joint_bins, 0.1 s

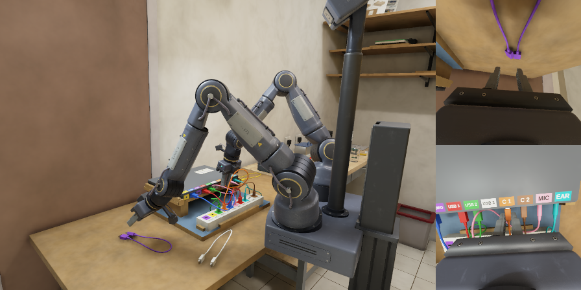R joints -32 43 -2 108 -46 36 76, 444 -20 110, 24 -4 -97, -17 -99 0, 12. L joints 6 42 -30 108 -45 -25 -153, 554 392 73, 70 6 -71, -9 100 0, 36. Torso joints 584. Base. Camera -185 984 543, 54 -81 -21, -83 -56 2

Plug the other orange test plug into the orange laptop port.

129 128 128 127 128 128 127 0 128 128 128 128 128 128 128 83 128 128 128 128
